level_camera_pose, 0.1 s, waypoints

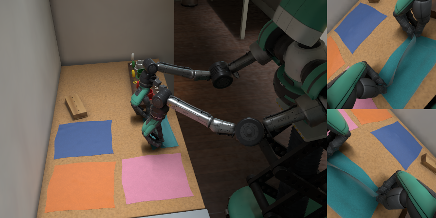R -86 934 1337, 33 94 5, -87 32 -38, 0, tips 15 42 125, 22 51 126, 4 48 126, -12 47 121, -28 49 109. L -28 933 1167, 42 91 5, 90 -41 -11, 0, tips 13 -41 126, 19 -51 126, 4 -48 126, -13 -47 121, -27 -48 110. Base. Camera 1763, -1 56 83, 100 1 0
R478733584533594505413532462000t500500500i500500500m500500500r500500500l500500500 L493733542542591505590459489000t500500500i500500500m500500500r500500500l500500500 B500500500

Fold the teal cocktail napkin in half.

R477735584535593505414534462000t501510497i498493498m501495498 L492735542544589506589456489000t505474490i500515494m501506497
